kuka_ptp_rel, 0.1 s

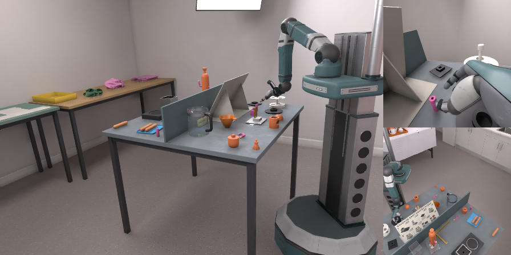R joints 80 57 125 -61 63, 191 -513 84, 63 -44 -64, -58 -82 -1, 17, tips 15 25 124, 15 69 125, 6 43 74. Torso joints 725. Base. Camera 931 1318 536, -11 -94 -31, -99 14 -7

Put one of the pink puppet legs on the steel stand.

GRIP(16.6)
SET_base({forward 12.2, left -0.1, turn_left -1.58})
